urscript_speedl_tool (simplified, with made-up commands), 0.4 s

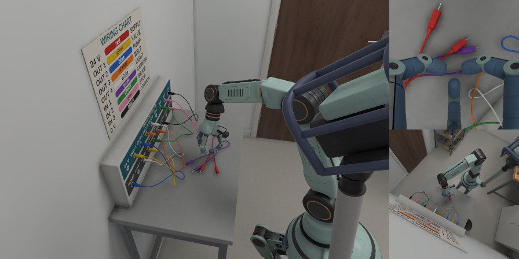R 34 762 760, -17 92 -35, -98 -20 -5, 22, tips 0 -19 132, 16 10 132, -16 10 133. Base. Camera 829, -1 64 77, 100 2 0

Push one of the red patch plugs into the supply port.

speedl(in_tool([0.006, -0.003, 0.086, -0.01, -0.01, 0.04]), a=5)
rq_move(214)
set_thumb([0.000, 0.000, 0.000])
set_index([0.000, 0.000, 0.000])
set_middle([0.000, 0.000, 0.000])
set_base([0.000, 0.000, 0.000])
